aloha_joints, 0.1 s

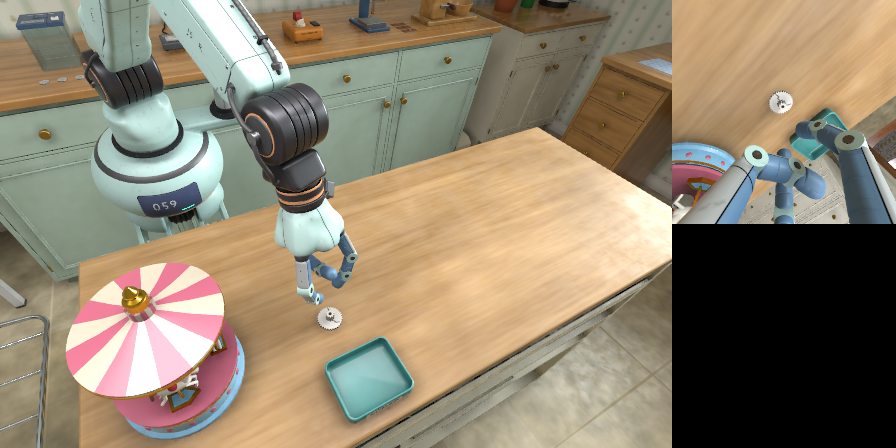R joints -19 27 87 -5 43 3, 560 192 99, 24 7 -97, 92 31 25, 33, tips 0 29 102, 20 12 147, -19 11 147. Torso joints 225. Base. Camera 842 59 548, -62 33 -71, 45 89 3
[-0.329, 0.470, 1.510, -0.087, 0.751, 0.053, 0.24, 0.000, 0.029, 0.102, 0.020, 0.012, 0.147, -0.019, 0.011, 0.147, 0.225, 0.000, 0.000, 0.000]

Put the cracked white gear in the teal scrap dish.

[-0.338, 0.518, 1.541, -0.097, 0.662, 0.058, 0.23, 0.000, 0.029, 0.102, 0.020, 0.011, 0.147, -0.019, 0.011, 0.147, 0.225, 0.000, 0.000, 0.000]
